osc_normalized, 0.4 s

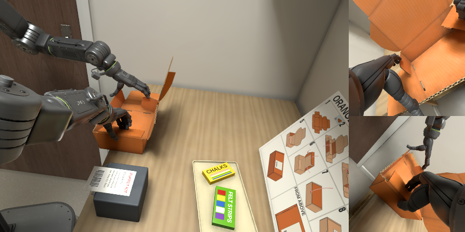R 472 -40 918, 27 -6 -96, 33 94 3, 39, tips 14 17 105, 16 71 105, 3 67 105, -11 60 103, -23 62 92. L 524 168 906, 7 -2 -100, -96 28 -7, 81, tips 12 31 88, 18 -112 88, 3 -110 91, -11 -111 87, -26 -104 71. Base. Camera 482 -645 1442, 21 77 -60, 97 -21 7

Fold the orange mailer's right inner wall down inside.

[0.000, 0.000, 0.000, 0.000, 0.000, 0.000, 0.42, 0.000, 0.000, 0.000, 0.000, 0.000, 0.000, 0.000, 0.000, 0.000, 0.000, 0.000, 0.000, 0.000, 0.000, 0.000, -0.060, 0.015, -0.088, -0.028, -0.102, -0.004, -1.00, 0.000, 0.000, 0.000, -0.002, 0.003, 0.013, 0.000, 0.000, 0.000, 0.000, 0.000, 0.000, 0.000, 0.000, 0.000, 0.000, 0.000, 0.000]
